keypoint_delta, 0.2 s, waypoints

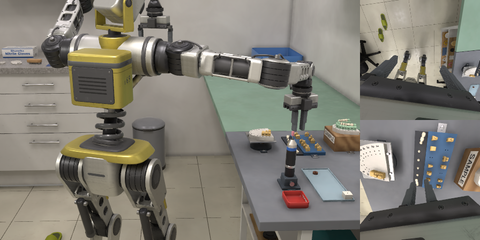R 422 523 1461, -1 100 0, 94 1 34, 22. L -99 277 1755, 0 100 0, 95 0 -30, 110. Base. Camera 612, 0 32 95, 100 0 0

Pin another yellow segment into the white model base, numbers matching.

R524520495500500510504500490 L499500500 B501500500
